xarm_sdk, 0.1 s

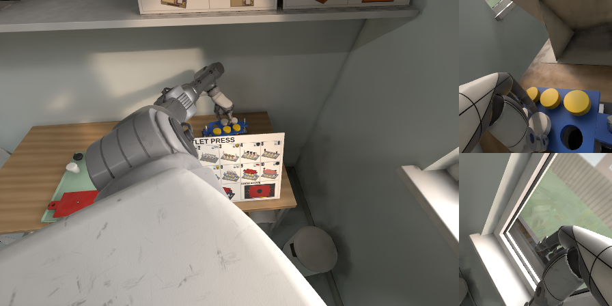R 543 -240 679, 0 0 -100, 100 0 0, 104, tips 9 -10 133, 25 112 135, 7 113 135, -11 113 131. L 462 698 101, 0 -1 -100, -49 87 -1, 24, tips 14 -22 134, 16 -76 136, 7 -49 68, -11 -47 60. Base. Head 58 53. Camera 95 65 788, 32 51 -80, 84 -54 0
right.set_servo_cartesian([543.4, -239.8, 679.4, -179.9, 0.0, 90.0])
right.set_gripper_position(850)
right.move_thumb(8.8, -9.9, 133.1)
right.move_index(24.9, 112.3, 134.9)
right.move_middle(6.5, 112.7, 135.3)
right.move_ring(-11.4, 113.1, 131.3)
left.set_servo_cartesian([462.5, 697.9, 100.8, -179.4, 0.0, -150.7])
left.set_gripper_position(199)
left.move_thumb(13.9, -22.0, 134.1)
left.move_index(16.5, -76.4, 135.7)
left.move_middle(7.0, -48.5, 67.6)
left.move_ring(-10.9, -46.9, 60.2)
base.move(0.0, 0.0, 0.0)
head.move(57.6, 52.8)

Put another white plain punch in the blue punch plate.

right.set_servo_cartesian([544.2, -239.8, 678.9, -179.8, 0.0, 90.0])
right.move_ring(-11.4, 113.0, 131.4)
left.set_servo_cartesian([462.8, 699.3, 98.9, -179.8, 0.1, -150.6])
left.set_gripper_position(207)
left.move_thumb(13.9, -21.0, 134.1)
left.move_index(16.5, -77.4, 135.7)
left.move_middle(7.0, -48.3, 67.4)
left.move_ring(-10.8, -47.0, 60.2)
